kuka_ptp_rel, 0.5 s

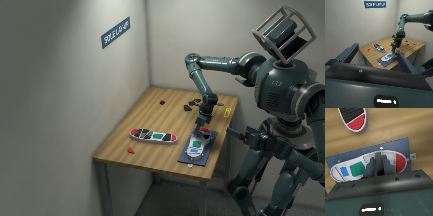R joints 89 55 -112 133 -121 86 129, 353 -242 67, 22 -24 -95, -71 -70 1, 22. L joints 23 46 5 109 -55 75 -65, 427 207 341, 18 -98 -7, -94 -15 -31, 110. Torso joints 409. Base. Camera 1263 1256 1179, -37 -79 -49, -89 45 -4

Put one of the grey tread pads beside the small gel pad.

R: PTP_REL {A1 -1.31, A2 -0.84, A3 -1.75, A4 -0.67, A5 -2.77, A6 -1.48, A7 1.53}
R: GRIP(18.4)
L: PTP_REL {A1 0.04, A2 0.02, A3 0.01, A4 0.04, A5 0.01, A6 -0.02, A7 0.07}
